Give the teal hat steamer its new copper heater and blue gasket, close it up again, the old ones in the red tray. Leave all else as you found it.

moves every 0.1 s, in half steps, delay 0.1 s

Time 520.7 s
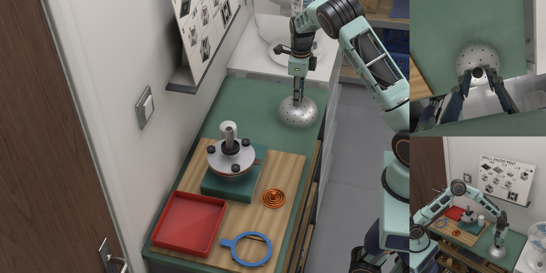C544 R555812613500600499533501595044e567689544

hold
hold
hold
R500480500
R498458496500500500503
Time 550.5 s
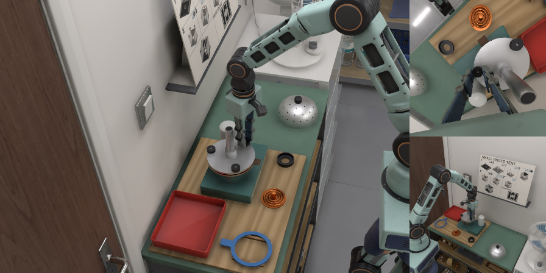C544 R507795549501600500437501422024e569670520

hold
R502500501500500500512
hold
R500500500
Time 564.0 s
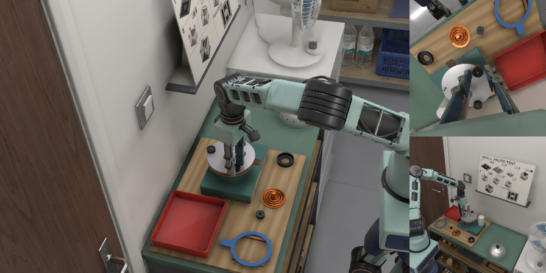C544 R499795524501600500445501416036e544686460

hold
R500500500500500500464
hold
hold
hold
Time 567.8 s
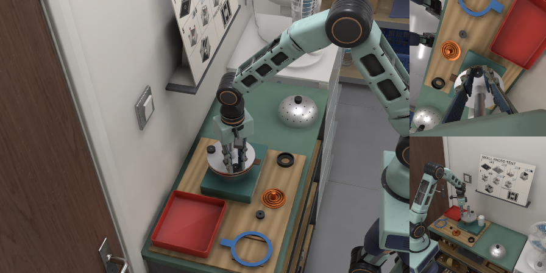C544 R498795524500600500413500450025e564668508

R502500501501392498500
R502500501501434498500e508504529
R502500501500476500500
hold
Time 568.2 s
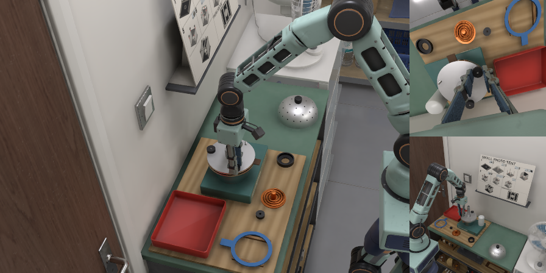C544 R498795524500600500467501406025e566669514

hold
R500500500500502500511
hold
hold
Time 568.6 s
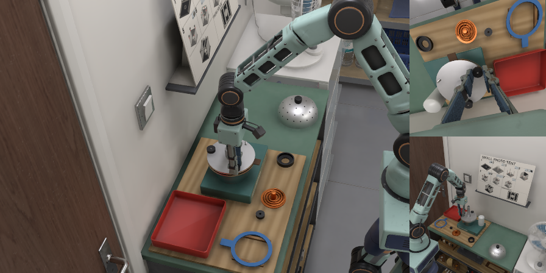C544 R498795524500600500469500405025e566669515

hold
R500498500500508500500
R500498500500548500500
R500500500500590500500
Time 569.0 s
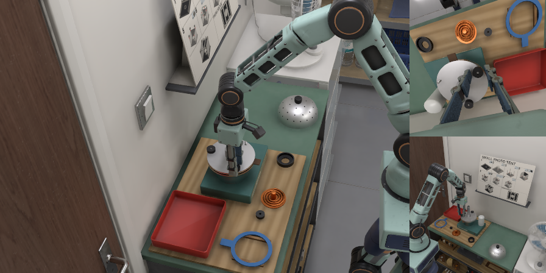C544 R498795524500600500466500406036e566669515

R498500499500610500500
R500500500500614500500
R500500500500612500500
R500500500500614500500
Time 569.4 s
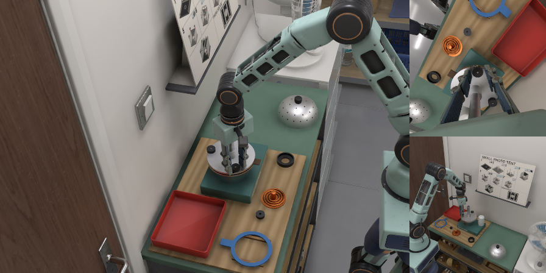C544 R498795524501600500411501455036e564668509

R500500500500616500500
R500500500500614500500
R500500500500612500500
R500500500500614500500e490500464
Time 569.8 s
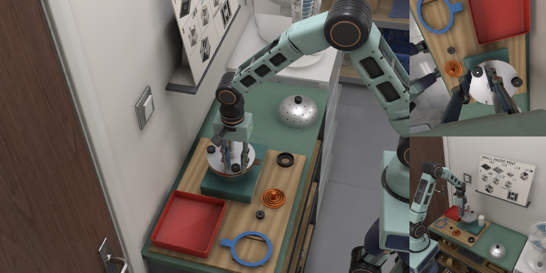C544 R498795524501600500408501539036e562668503

R500500500500614500500
R501500498500614500500
R500500500500612500500
R500502500500614500500
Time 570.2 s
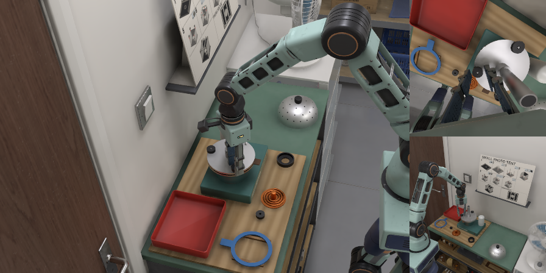C544 R498795524501600500471500596036e560668496

R500502500500614500500
R500500500500612500500
R500500500500614500500
R500500500500614500500
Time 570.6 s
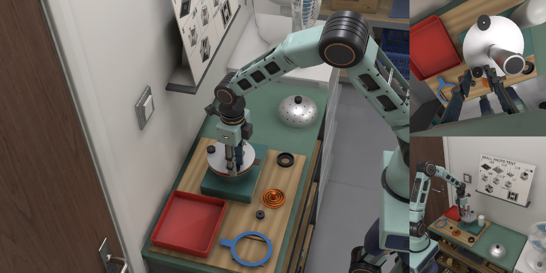C544 R499795524501600500554499584036e558669490

R500500500500612500500e486510462
R500500500500614500500
R498500499500614500500
R500500500500614500500
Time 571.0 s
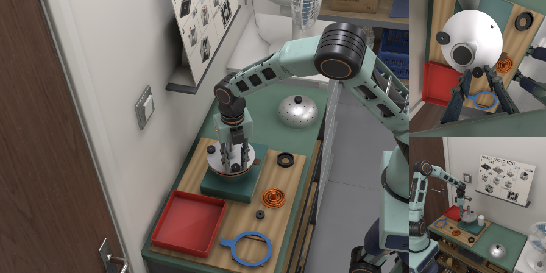C544 R499795524501600500599499513036e555671483

R500500500500614500500
R500500500500614500500
R500502500500612500500
R500502500500612500500
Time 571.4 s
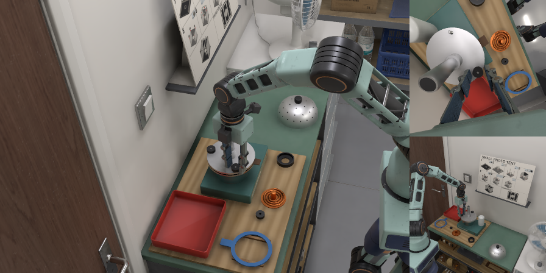C544 R498795524501600500574500433036e552674476

R500500500500612500500e482526458
R500500500500610500500
R500500500500590500500
R502500501500564500464
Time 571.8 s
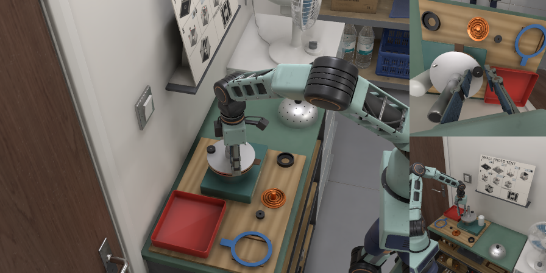C544 R498795524501600500498500400036e548680467

R500500500500536500500
hold
R500500500
hold
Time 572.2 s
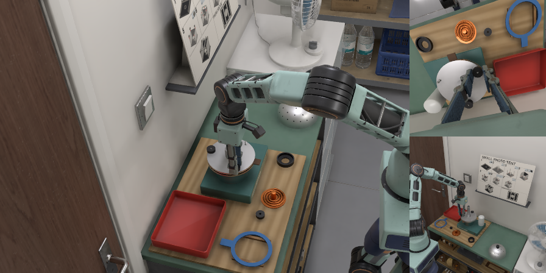C544 R498795524501600500468501405025e547682465

hold
R500500500500492500500
R500500500500454500500
R500500500500412500500
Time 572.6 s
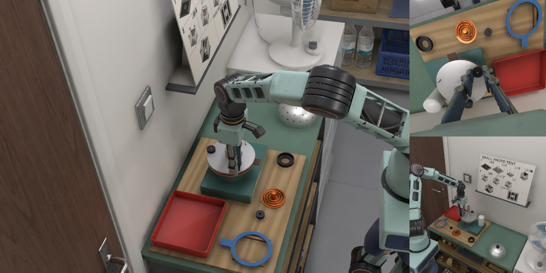C544 R498795524501600500470501405025e547681465

R500500500500392500500
R502500501500390500500
R502500501500390500500
R502500501500390500500
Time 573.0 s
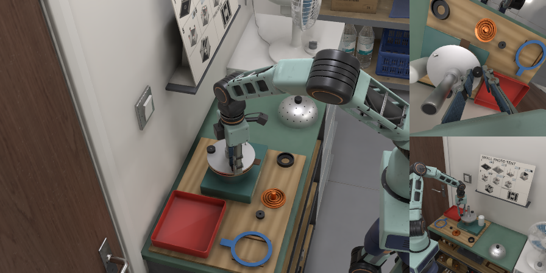C544 R498795524501600500542500409025e550676472

R502500501500390500500
R500500500500388500500
R502500501500390500500e512488527
R502500501500390500500
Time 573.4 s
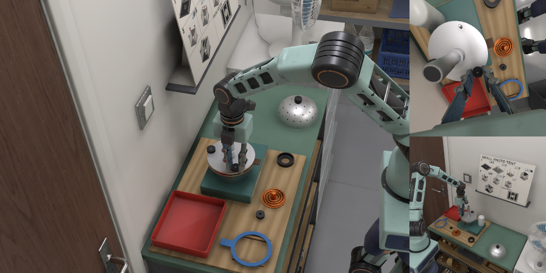C544 R498795524501600501596499471025e553672480

R500500500500390500500
R500500500500390500500
R500500500500392500500
R499500502500388500500
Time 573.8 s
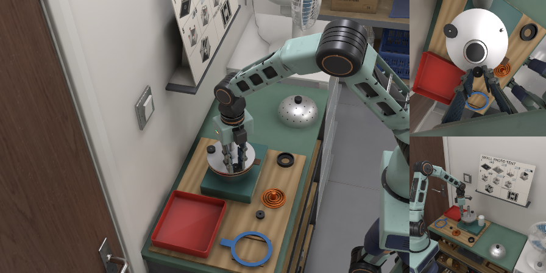C544 R499795524501600501586499551025e556670486

R499500502500390500500
R500500500501390498500
R500500500501390498500
R500500500500390500500
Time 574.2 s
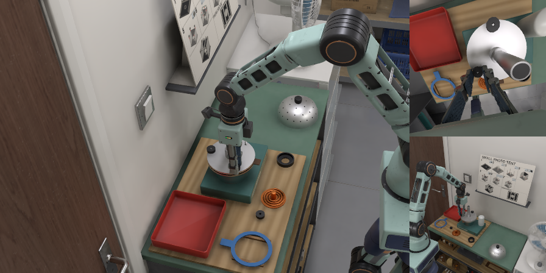C544 R499795524501600500518499598025e559669493

R500500500500390500500
R500500500500390500500
R500500500500390500500
R500500500500390500500
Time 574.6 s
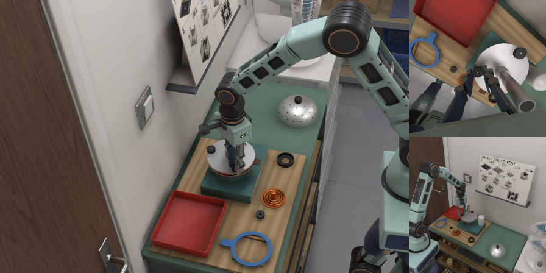C544 R499795524501600501439500579025e561668500

R500500500500390500500
R500500500500390500500e507500520
R500500500500390500500
R500500500501390498500
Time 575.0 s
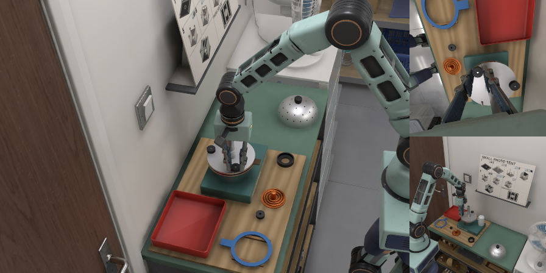C544 R498795524500600500400500508025e563668505

R500500500501390498500
R500500500501390498500
R500500500500390497500
R500500500500400497500
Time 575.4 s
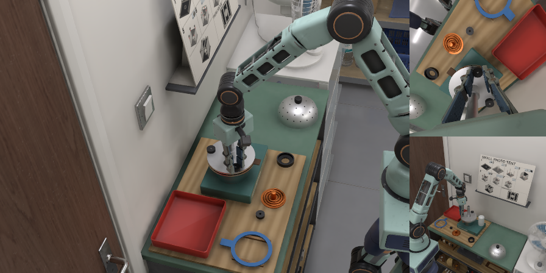C544 R498795524500600501428501431025e565668511

R500500500500438500500
R502500501500478500500
R502500501500496500500
hold
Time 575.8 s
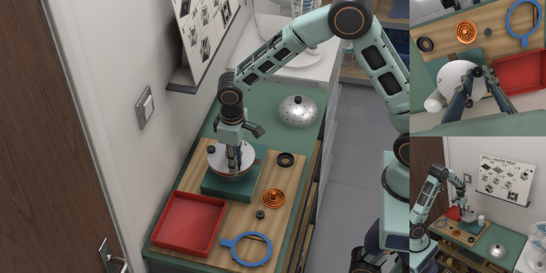C544 R498795524501600500468501405025e566669515

R500500500500500500511
hold
hold
hold
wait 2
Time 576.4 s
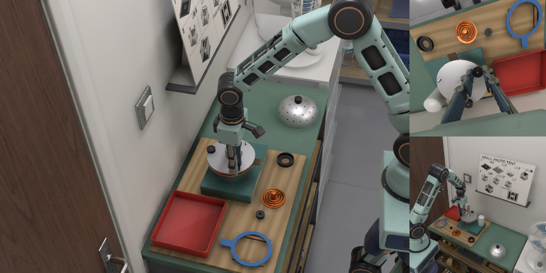C544 R498795524501600500469501405025e566669515

hold
hold
R500500500500508500500
R500500500500548500500
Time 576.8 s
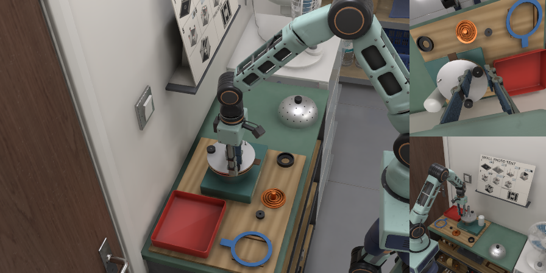C544 R498795524501600500468501405036e566669515

R500500500500592500500
R500500500502610501500
R500500500502614501500
R501500498499614502500
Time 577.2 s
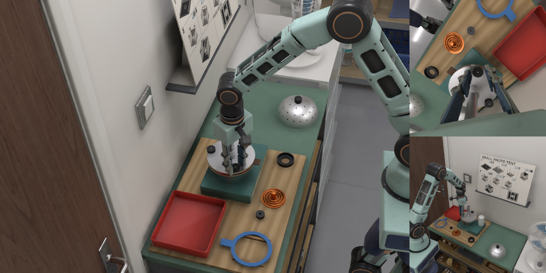C544 R498795524501600501416501446036e565669511

R500500500499614502500
R500500500500614500500
R500500500500614500500
R500500500500614500500
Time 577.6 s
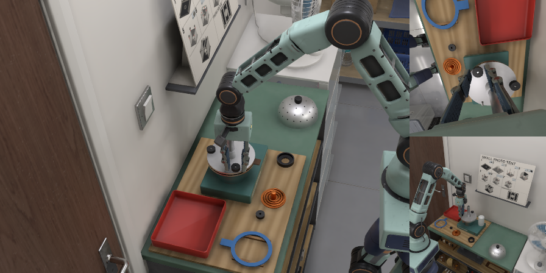C544 R499795524500600500405500530036e563668505

R500500500500612500500
R498500499500614500500
R500500500500614500500
R500500500500614500500
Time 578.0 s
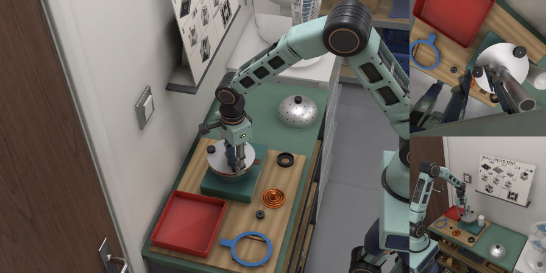C544 R498795524500600500460500592036e561668499

R500500500500614500500
R500500500500614500500
R500500500500614500500
R500500500500614500500e487508465
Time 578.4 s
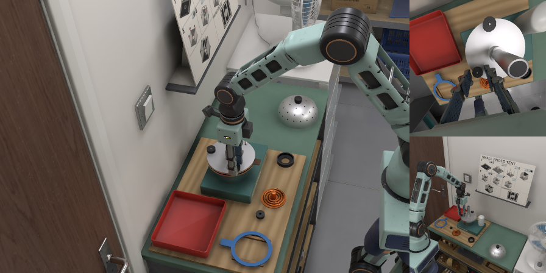C544 R499795524501600501544499590036e559669493

R500500500500614500500
R500500500500612500500
R500500500500614500500
R500502500500614500500
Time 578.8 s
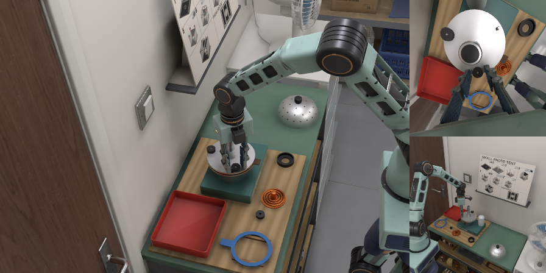C544 R499795524501600500597499524036e556670486

R500500500500614500500
R500500500500614500500
R500500500500614500500e483516459
R500502500500614500500
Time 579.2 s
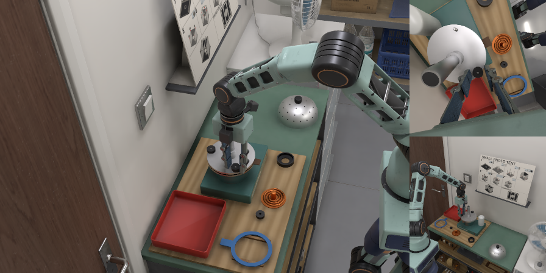C544 R498795525501600500581499442036e553673479

R501502498500614500500
R500500500500614500500
R500500500500610500500
R500500500500588500500
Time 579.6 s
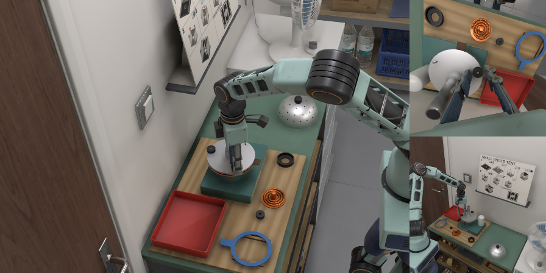C544 R498795525501600500508500400036e549677471

R500500500500564500464
R500500500500534500500
R500500500501510498500
R500500500
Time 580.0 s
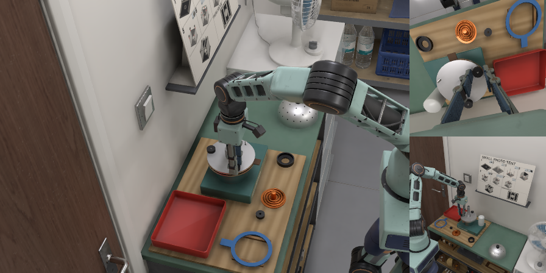C544 R499795524501600500468500405025e547680467

hold
hold
R500500500500492500500
R500500500500454500500
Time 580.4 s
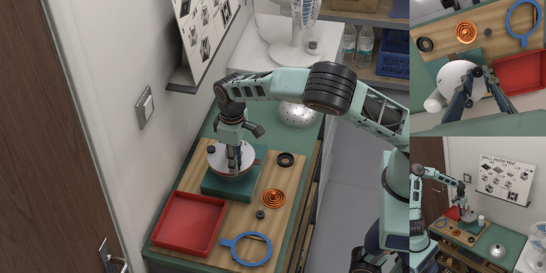C544 R499795524501600500468501405025e547680466

R500500500500412500500
R500500500500392500500e515478529
R500500500500390500500
R500500500500390500500
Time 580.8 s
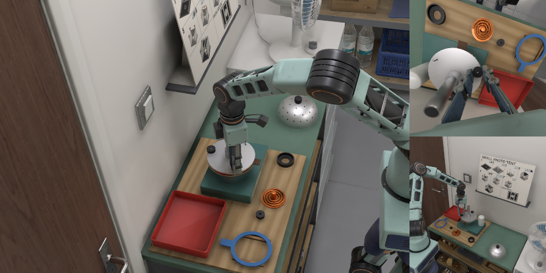C544 R498795524501600501523500403024e549677471

R502500501499390502500
R502500501499390502500
R500500500500390500500
R500500500500390500500
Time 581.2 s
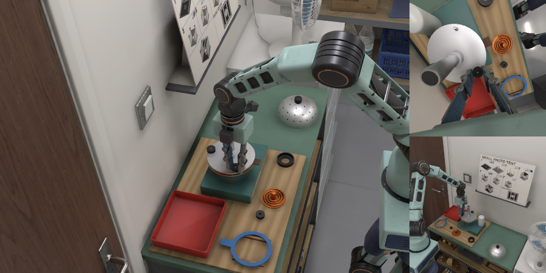C544 R499795524501600501592500462024e553673479

R500500500500392500500
R500500500500390500500
R500500500500388500500
R500500500500390497500
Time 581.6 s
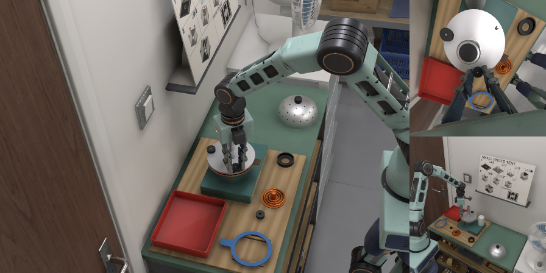C544 R499795524500600501590499543024e556670486

R500500500501392498500
R500500500500390500500
R500500500500390500500e509498522
R500500500500390500500
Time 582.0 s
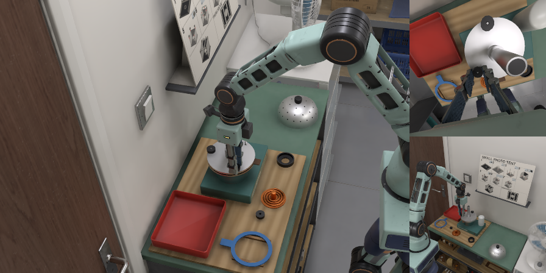C544 R499795524501600501529499596024e559668493

R500500500500392500500
R500500500501390498500
R500500500501388498500
R500500500500390500500
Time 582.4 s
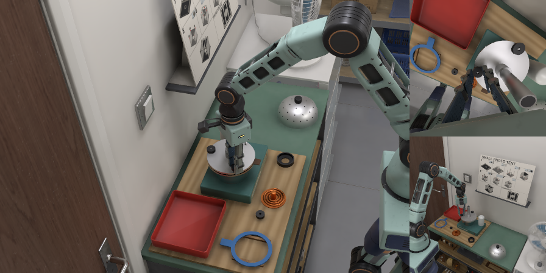C544 R498795524501600501448500585024e561668498

R500500500500390500500
R500500500500390500500
R500500500498392499500
R500500500498390499500
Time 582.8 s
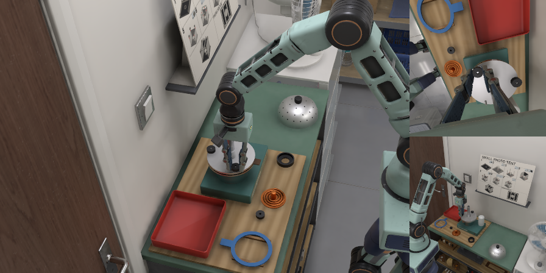C544 R498795524500600501402500518024e563668504

R500500500500390500500
R500500500501390498500
R500500500501390498500
R500500500500392500500
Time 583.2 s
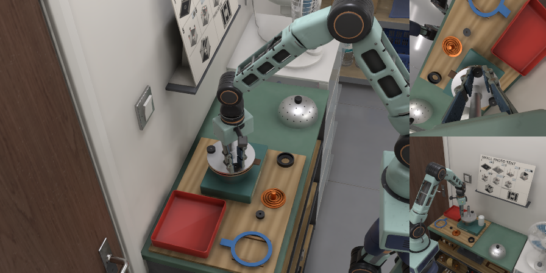C544 R498795524500600500415501448024e565668511

R500500500500398500500
R500500500501436498500
R500500500501476498500
R500500500500496500500
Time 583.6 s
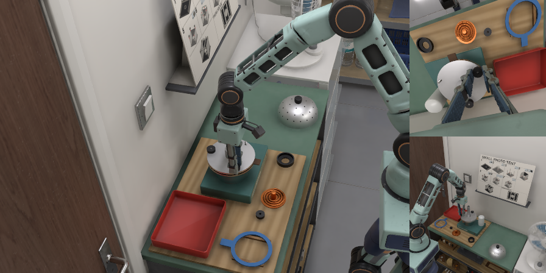C544 R498795524501600500468501405024e567670516

hold
R500500500500502500512
hold
R500500500500500500500
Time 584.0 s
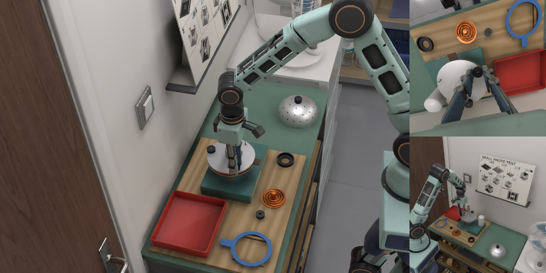C544 R498795524501600500468500405029e567670516

hold
R500500500500508500500
R500500500500548500500
R500500500500592500500
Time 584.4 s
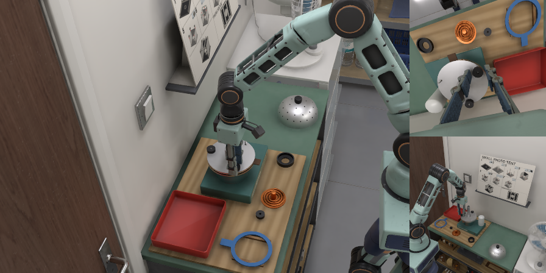C544 R498795524501600500461500408036e566670516

R500500500500610500500
R500500500502614501500
R500500500502614501500
R500500500500614500500
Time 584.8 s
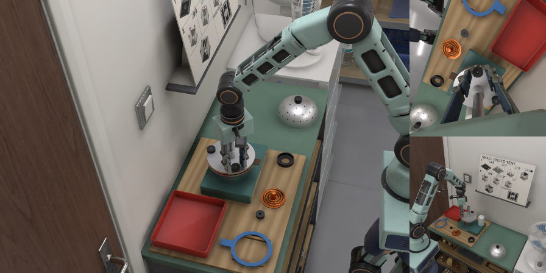C544 R498795524500600501406501466036e565668511

R500500500500614500500
R500500500500614500500
R500500500500612500500
R500500500500614500500
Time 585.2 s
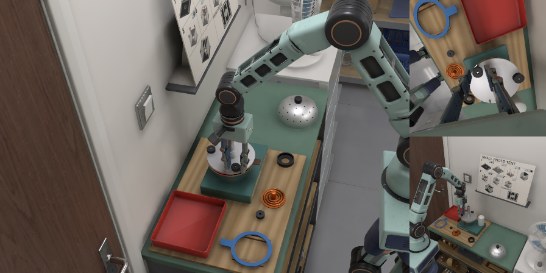C544 R498795524501600500413500549036e563668505

R500500500500614500500
R500500500500612500500
R500500500500612500500
R500500500500614500500e490502464
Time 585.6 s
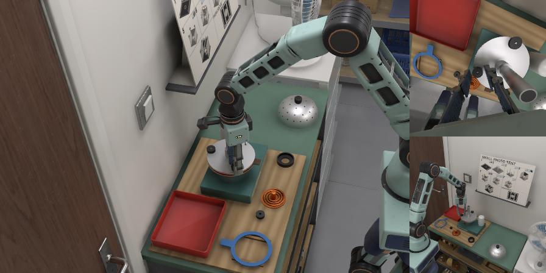C544 R498795524501600500481500598036e561668499

R500500500502614501500
R500500500500614500500
R500500500500614500500
R500500500500612500500
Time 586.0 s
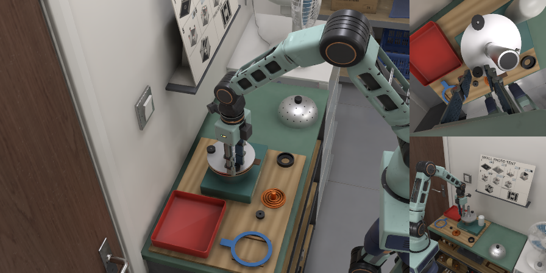C544 R499795524501600500563499577036e558669492

R501500498500612500500
R500500500500614500500
R500502500500614500500
R500502500500614500500
